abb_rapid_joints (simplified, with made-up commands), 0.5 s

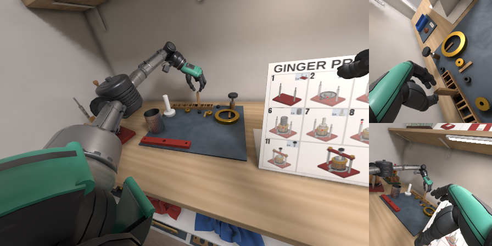R joints 92 62 -48 133 110 -43 20, 374 1 272, -4 64 -77, 49 68 54, 96, tips 15 -12 123, 21 106 124, 4 106 125, -13 107 122, -28 104 102. L joints 116 56 -91 38 122 -82 -86, 638 497 127, 23 11 -97, -44 90 0, 18, tips 15 -30 125, 24 -63 126, 6 -64 126, -10 -40 66, -22 -39 60. Torso joints 159. Base. Head 46 26. Camera 169 66 366, 51 64 -57, 70 -70 -17
T_ROB_R: MoveAbsJ [91.7,62.1,-47.7,133.0,109.9,-43.3,20.0], v10, fine, tool0;
T_ROB_R: g_MoveTo 96.0;
T_ROB_R: Set_thumb [14.9,-12.0,123.1];
T_ROB_R: Set_index [21.1,105.7,124.2];
T_ROB_R: Set_middle [4.0,106.3,125.3];
T_ROB_R: Set_ring [-12.5,106.7,121.6];
T_ROB_R: Set_little [-28.2,104.4,102.2];
T_ROB_L: MoveAbsJ [115.9,55.7,-90.8,37.9,121.8,-82.0,-85.8], v10, fine, tool0;
T_ROB_L: g_MoveTo 18.1;
T_ROB_L: Set_thumb [14.9,-30.4,124.5];
T_ROB_L: Set_index [23.7,-63.4,125.7];
T_ROB_L: Set_middle [6.3,-63.6,125.7];
T_ROB_L: Set_ring [-10.1,-40.0,66.1];
T_ROB_L: Set_little [-21.6,-39.1,59.7];
Set_torso [159.2];
Set_base [0.0,0.0,0.0];
Set_head [45.8,25.9];

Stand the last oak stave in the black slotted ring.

T_ROB_L: MoveAbsJ [113.4,56.4,-90.2,39.0,121.8,-80.6,-86.7], v50, fine, tool0;
T_ROB_L: g_MoveTo 18.2;
T_ROB_L: Set_thumb [15.0,-30.3,124.5];
T_ROB_L: Set_middle [6.3,-63.7,125.7];
T_ROB_L: Set_ring [-10.1,-40.0,65.4];
T_ROB_L: Set_little [-21.1,-39.1,59.1];
Set_base [-0.1,0.0,0.0];
Set_head [45.6,25.8];
